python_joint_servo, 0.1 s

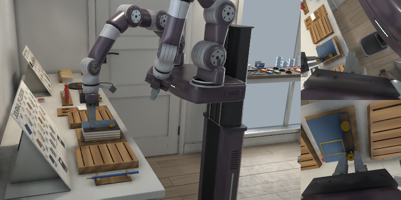R joints -27 46 25 71 0 38 27, 483 23 962, 0 0 -100, 1 100 0, 22. L joints 8 -13 44 135 65 35 -19, 242 98 1072, 3 -53 -85, -77 54 -36, 0. Torso joints 823. Base. Camera 645 1284 1426, -30 -91 -28, -95 30 3
right.servo_j([-0.465, 0.802, 0.431, 1.239, -0.001, 0.665, 0.475])
right.gripper.move(0.022)
left.servo_j([0.142, -0.219, 0.776, 2.348, 1.132, 0.616, -0.328])
left.gripper.move(0.000)
torso.move(0.823)
base.move(0.000, 0.000, 0.000)

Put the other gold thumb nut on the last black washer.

right.servo_j([-0.467, 0.809, 0.436, 1.238, -0.001, 0.654, 0.476])
right.gripper.move(0.008)
left.servo_j([0.143, -0.220, 0.777, 2.347, 1.134, 0.616, -0.330])
